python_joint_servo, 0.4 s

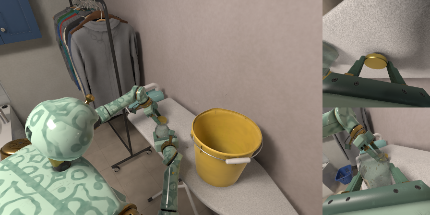R joints 32 -1 -22 102 -157 50 -39, 622 23 877, 71 69 -17, 70 -72 0, 71. L joints 85 12 -47 42 -140 91 114, 740 121 850, 26 -42 -87, 85 53 0, 63. Torso joints 210. Camera 1 -381 1576, 68 44 -59, 52 -85 -3
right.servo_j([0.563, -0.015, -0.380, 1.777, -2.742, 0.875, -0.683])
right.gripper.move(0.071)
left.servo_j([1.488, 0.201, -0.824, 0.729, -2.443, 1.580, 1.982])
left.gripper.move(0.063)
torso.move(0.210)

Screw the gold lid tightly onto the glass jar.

right.servo_j([0.563, -0.015, -0.379, 1.776, -2.742, 0.875, -0.684])
right.gripper.move(0.061)
left.servo_j([1.520, 0.208, -0.834, 0.739, -2.440, 1.617, 1.985])
left.gripper.move(0.053)
